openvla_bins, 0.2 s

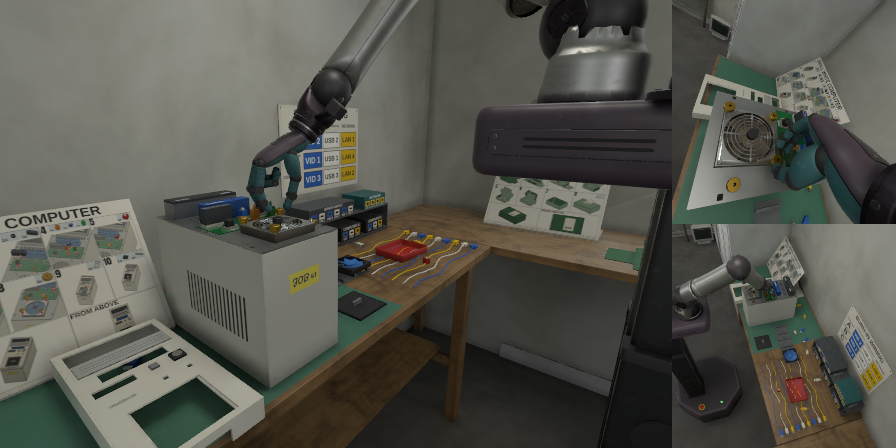R -111 -38 687, -1 96 26, -93 9 -35, 22, tips 15 29 124, 24 66 125, 6 65 125, -10 40 66, -21 40 59. Base. Camera 422, 0 -97 -26

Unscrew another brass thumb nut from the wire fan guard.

129 128 128 128 210 149 59 128 128 128 128 128 128 128 128 128 128 128 128 128 127 129 128 128 128
